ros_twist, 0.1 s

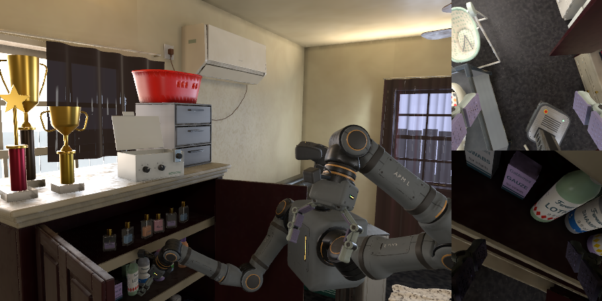R 649 -291 90, 45 -48 -75, -36 -87 34, 94. L 304 463 500, 39 19 -90, 48 -88 2, 106. Camera 604 1057 762, -20 -97 -11, -98 20 1

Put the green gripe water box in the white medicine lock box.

right_twist: {linear: {x: -0.020, y: -0.064, z: 0.022}, angular: {x: -0.30, y: -0.55, z: -0.21}}
right_gripper: {position: 0.091}
left_twist: {linear: {x: 0.000, y: 0.000, z: 0.000}, angular: {x: 0.00, y: 0.00, z: 0.00}}
left_gripper: {position: 0.106}
